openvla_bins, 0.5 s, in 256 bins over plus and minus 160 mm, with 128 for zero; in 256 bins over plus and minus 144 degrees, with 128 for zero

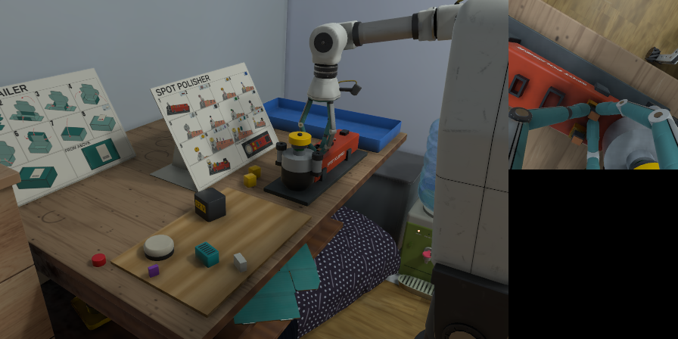R 180 -55 1150, 0 90 43, -58 35 -73, 9, tips 0 -11 199, 9 5 200, -11 6 199. Base. Camera 1297, 0 -90 -44

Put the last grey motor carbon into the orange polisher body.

128 129 129 128 128 128 31 128 122 129 135 133 129 122 132 129 128 128 128
